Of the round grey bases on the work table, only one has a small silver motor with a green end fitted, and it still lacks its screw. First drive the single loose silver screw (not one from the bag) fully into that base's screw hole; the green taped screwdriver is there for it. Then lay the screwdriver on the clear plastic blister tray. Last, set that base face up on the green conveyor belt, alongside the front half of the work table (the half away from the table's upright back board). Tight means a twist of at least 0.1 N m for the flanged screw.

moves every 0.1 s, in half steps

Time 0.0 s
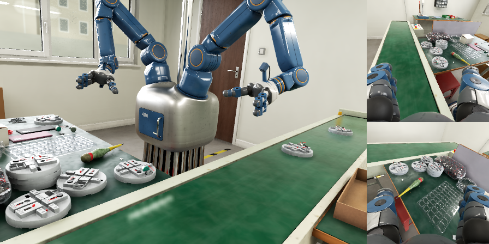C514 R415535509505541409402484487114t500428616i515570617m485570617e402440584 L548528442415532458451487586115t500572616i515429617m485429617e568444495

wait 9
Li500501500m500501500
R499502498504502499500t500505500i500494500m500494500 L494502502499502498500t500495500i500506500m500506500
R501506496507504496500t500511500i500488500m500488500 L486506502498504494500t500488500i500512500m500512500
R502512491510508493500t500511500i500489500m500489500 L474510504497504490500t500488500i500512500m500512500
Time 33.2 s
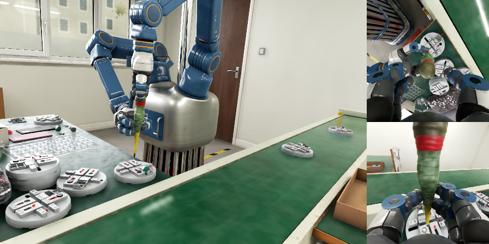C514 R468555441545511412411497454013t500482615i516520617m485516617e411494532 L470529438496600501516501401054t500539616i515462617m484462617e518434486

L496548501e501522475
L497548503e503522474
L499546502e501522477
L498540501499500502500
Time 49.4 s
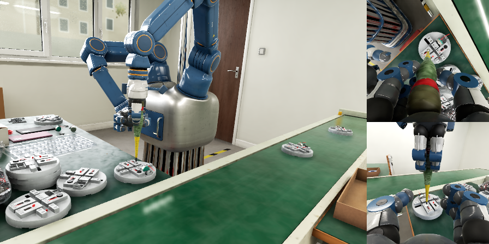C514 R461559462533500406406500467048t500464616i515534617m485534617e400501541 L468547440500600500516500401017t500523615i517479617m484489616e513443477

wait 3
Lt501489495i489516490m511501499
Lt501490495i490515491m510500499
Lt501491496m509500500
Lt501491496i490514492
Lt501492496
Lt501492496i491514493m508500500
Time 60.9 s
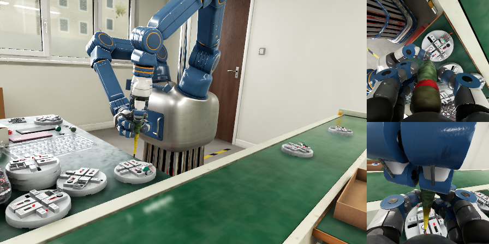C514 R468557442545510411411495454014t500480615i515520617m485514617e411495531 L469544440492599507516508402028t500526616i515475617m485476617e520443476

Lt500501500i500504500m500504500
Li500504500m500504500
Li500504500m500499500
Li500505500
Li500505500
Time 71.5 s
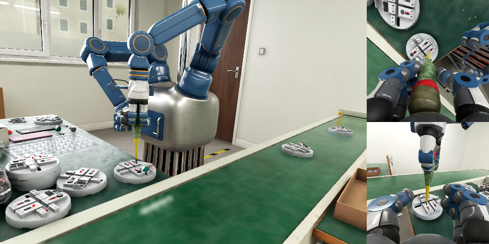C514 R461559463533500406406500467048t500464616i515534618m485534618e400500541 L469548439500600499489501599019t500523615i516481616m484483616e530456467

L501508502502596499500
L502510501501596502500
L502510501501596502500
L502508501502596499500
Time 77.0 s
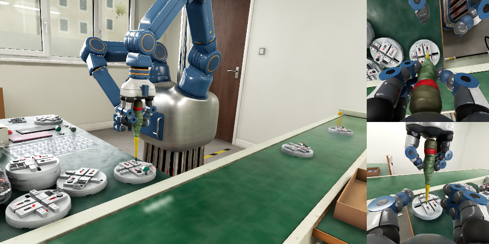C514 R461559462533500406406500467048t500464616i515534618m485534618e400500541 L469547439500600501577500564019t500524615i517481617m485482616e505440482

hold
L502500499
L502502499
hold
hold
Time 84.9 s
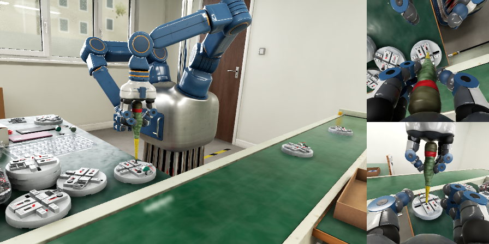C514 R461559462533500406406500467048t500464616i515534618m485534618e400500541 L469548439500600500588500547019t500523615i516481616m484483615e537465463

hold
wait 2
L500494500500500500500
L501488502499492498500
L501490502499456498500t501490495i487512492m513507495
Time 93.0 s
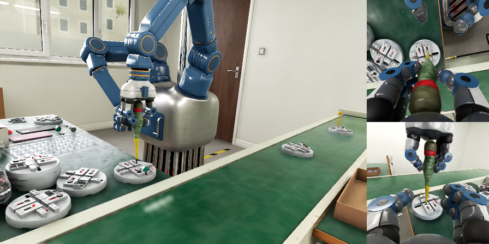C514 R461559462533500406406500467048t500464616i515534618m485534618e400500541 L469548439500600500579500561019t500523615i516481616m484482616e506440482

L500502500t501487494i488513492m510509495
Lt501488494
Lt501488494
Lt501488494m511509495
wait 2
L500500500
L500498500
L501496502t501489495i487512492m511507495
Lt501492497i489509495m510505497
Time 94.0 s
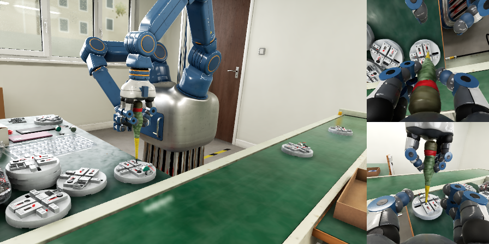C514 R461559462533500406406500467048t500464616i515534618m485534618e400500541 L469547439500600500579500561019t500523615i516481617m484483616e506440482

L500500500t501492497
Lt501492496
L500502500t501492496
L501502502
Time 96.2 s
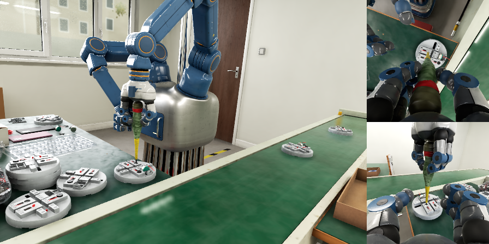C514 R461559462533500406406500467048t500464616i515534618m485534618e400500541 L469548439500600500590500456019t500523615i516481616m484483616e513443477

L502504501500598500500
L500504500500598500500
L502504499500598500500
L502504499500598500500t501488494i487513491m512508495
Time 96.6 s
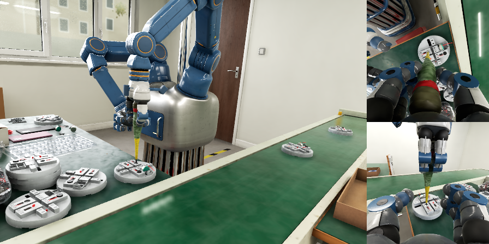C514 R461559462533500406406500467048t500464616i515534618m485534618e400500541 L469548439500600500537500407019t500523615i516481616m484483616e517445475

L500506500500598500500
L500506500500598500500
L502504499500598500500
L502506499500598500500
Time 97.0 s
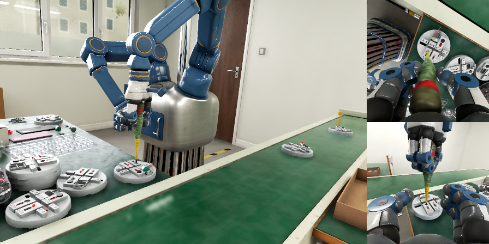C514 R461559462533500406406500467048t500464616i515534618m485534618e400500541 L469548439500600500466500406019t500523615i516481616m484483616e521448473

L502506499500600500500
L502506499500600500500
L502506499500598500500
L500508500500598500500t501488494i486513492m513508495
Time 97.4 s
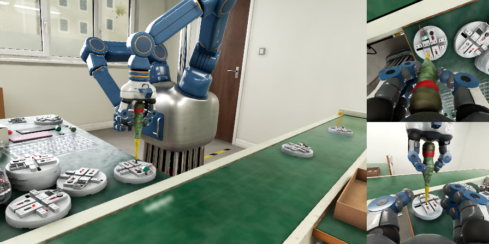C514 R461559462533500406406500467048t500464616i515534618m485534618e400500541 L469548439500600500411500454019t500523615i516481616m484483616e525451470

L500508500500598500500
L502506499500598500500
L502508499500598500500
L500508500501598502500
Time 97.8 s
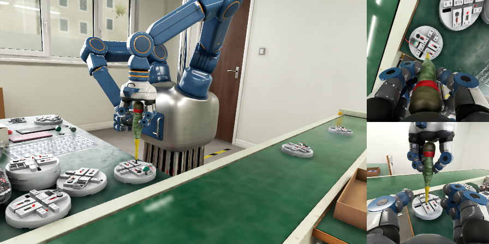C514 R461559462533500406406500467048t500464616i515534618m485534618e400500541 L469548439500600500403500525019t500523615i516481616m484483616e528454468

L502508501501598502500
L502508499500598500500
L500508500500598500500
L500508500502598499500
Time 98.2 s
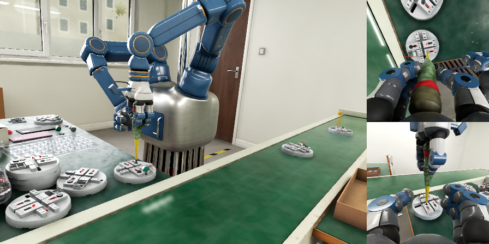C514 R461559463533500406406500467048t500464616i515534618m485534618e400500541 L469548439500600500445500584019t500523615i516481616m484483616e531457467

L502508501502598499500
L502510501501598502500t501488494i486513491m514508495
L502508501501598502500
L502508501502598499500
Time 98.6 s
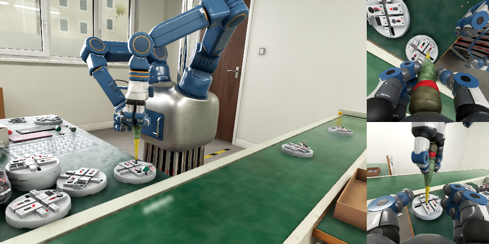C514 R461559463533500406406500467048t500464616i515534618m485534618e400500541 L469548439500600500515500599019t500523615i516481616m484483616e534461465

L500508500502598499500
L500508500502598499500
L502508499500598500500
L502508501500582500500
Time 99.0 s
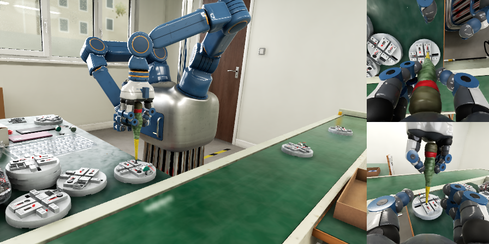C514 R461559463533500406406500467048t500464616i515534618m485534618e400500541 L469549439500600500577500563019t500523615i516481616m484483616e536465464

L502508501502546499500
hold
hold
hold
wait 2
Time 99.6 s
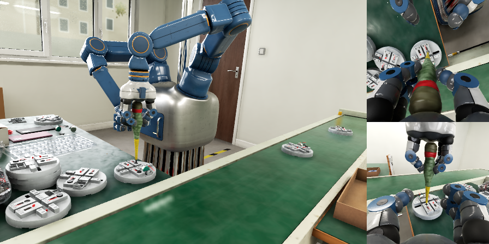C514 R461559463533500406406500467048t500464616i515534618m485534618e400500541 L469549439500600500588500547019t500523615i516481616m484483616e536466463

L502494499500500500500
L502490499500494500500
L501492502500456500500t501489495i487512493m513507495
L501496502500416500500t501492497i489509495m510505497
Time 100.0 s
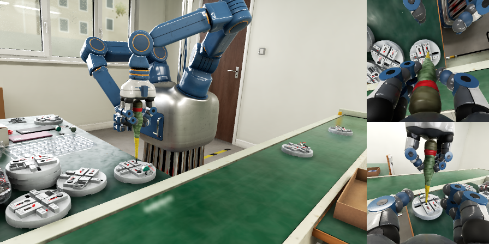C514 R461559462533500406406500467048t500464616i515534618m485534618e400500541 L469547439500600500575500566019t500523615i516481617m484483616e536464464

L500498500500398500500t501492496i489510494
L500498500500394500500t501490495i488511493m510507496
L502498499500394500500t501488494i488513492m511508495
L500498500500394500500t501487493m511509494
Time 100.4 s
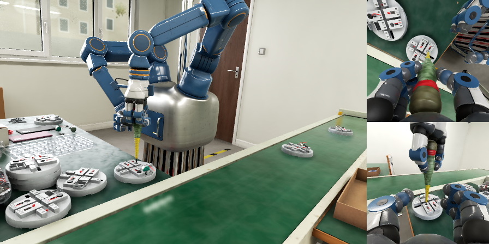C514 R461559462533500406406500467048t500464616i515534618m485534618e400500541 L469547439500600500505500600019t500524615i516481617m484483616e533460466

L500498500500394500500t501487494
L501498502498394501500t501487494
L502498501498394501500
L501498502500394500500
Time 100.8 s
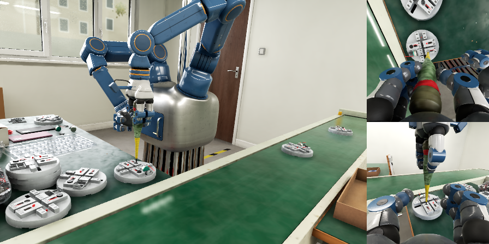C514 R461559462533500406406500467048t500464616i515534618m485534618e400500541 L469547439500600500431500572019t500523615i516481617m484483616e530455468

L500500500500394500500
L502498499500396500500
L501498502500396500500
L501498502500394500500
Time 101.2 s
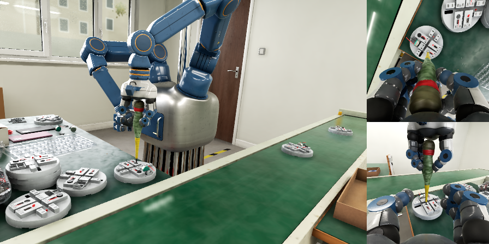C514 R461559462533500406406500467048t500464616i515534618m485534618e400500541 L469547439500600500400500500019t500523615i516481617m484483616e527452470

L500498500500394500500
L500500500500394500500
L500500500500394500500
L501498502500394500500
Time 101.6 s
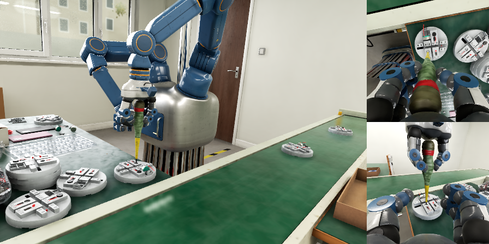C514 R461559462533500406406500467048t500464616i515534618m485534618e400500541 L469547439500600500431500428019t500523615i516481617m484483616e523448472

L501498502500394500500
L501498502499394498500
L500498500499396498500
L500498500500396500500
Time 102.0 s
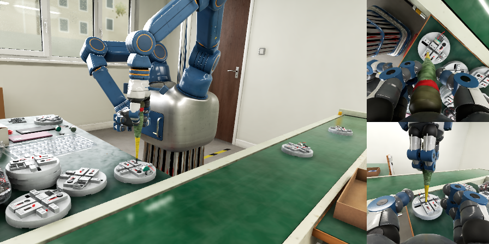C514 R461559462533500406406500467048t500464616i515534618m485534618e400500541 L469547439500600500504500400019t500523615i516481617m484483616e519445475

L500498500500394500500
L500500500500394500500
L501500502500394500500t501488493i487513491m512508494
L501498502500394500500
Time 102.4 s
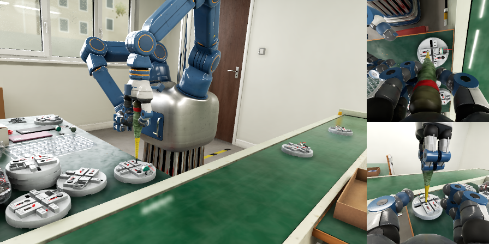C514 R461559462533500406406500467048t500464616i515534618m485534618e400500541 L469547439500600500575500434019t500523615i516481617m484483616e515443477

L500498500500394500500e489494505
L500498500500394500500
L502500501500394500500e490496507
L501500502500396500500
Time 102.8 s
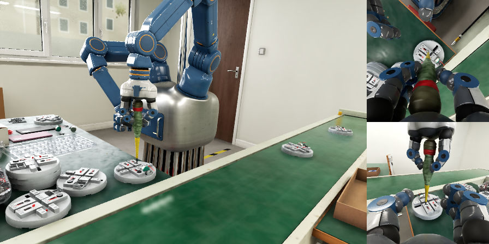C514 R461559462533500406406500467048t500464616i515534618m485534618e400500541 L469547439500600500600500509019t500523615i516481617m484482616e512442479

L500498500500396500500
L500498500500402500500e467488516
L500498500500438500500
hold
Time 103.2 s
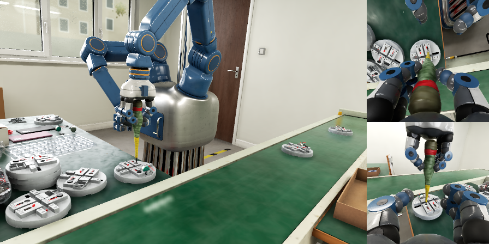C514 R461559462533500406406500467048t500464616i515534618m485534618e400500541 L469547439500600500579500561019t500523615i516481617m484482616e507440481

Lt501490495i487512492m513507495
L502500501t501493497i489509494m511505497
Lt501492497
hold
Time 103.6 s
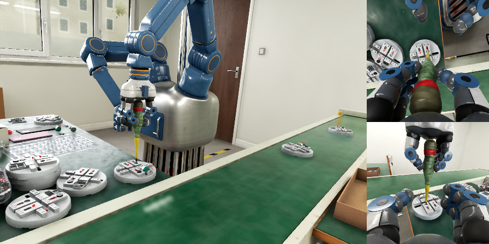C514 R461559462533500406406500467048t500464616i515534618m485534618e400500541 L469547439500600500579500561020t500524615i516481616m484482616e507440481

Lt501492497
hold
hold
L500500500
L502502499
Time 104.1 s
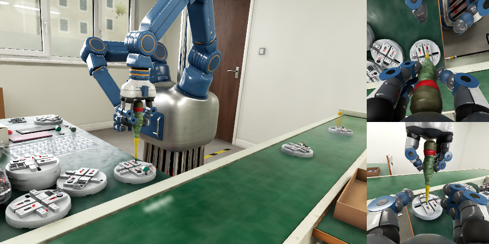C514 R461559462533500406406500467048t500464616i515534618m485534618e400500541 L469547439500600500579500561020t500524615i516481616m484482616e507440481

L502502501
hold
L500500500
L500502500
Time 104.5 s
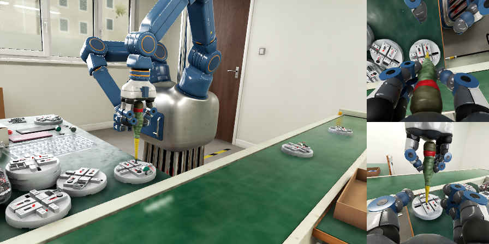C514 R461559462533500406406500467048t500464616i515534618m485534618e400500541 L469548439500600500579500561020t500524615i516481616m484482616e507440481

hold
L501502502
L500502500
L500502500
Lt501490495i488510494m510506496
Lt501488494i488511493m510507496
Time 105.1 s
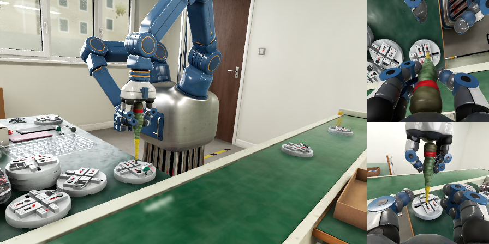C514 R461559462533500406406500467048t500464616i515534618m485534618e400500541 L469548439500600500579500561019t500523615i516481616m484483616e506440481

Lt501487493i489513492m510509495
Lt501487493
Lt501487494i488513492
Lt501488494m511508495
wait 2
L501502502500522500500
L501504502500562500500
L501504502500590500500
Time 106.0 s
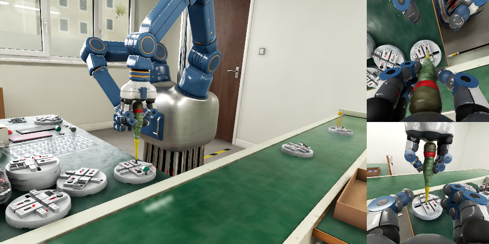C514 R461559462533500406406500467048t500464616i515534618m485534618e400500541 L469548439500600500590500543019t500523615i516481616m484483616e508441480

L502504499500598500500
L502506499500600500500
L501506502499602498500
L501504502499602498500
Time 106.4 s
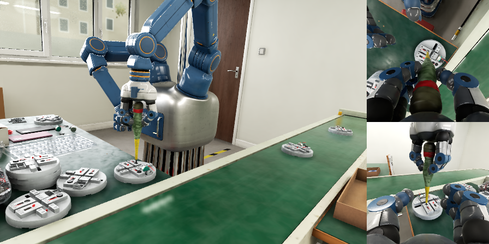C514 R461559462533500406406500467048t500464616i515534618m485534618e400500541 L469548439500600499595500470019t500523615i516481616m484483616e513443478

L502504501500600500500
L502506499500600500500
L500506500500602500500
L500506500500602500500
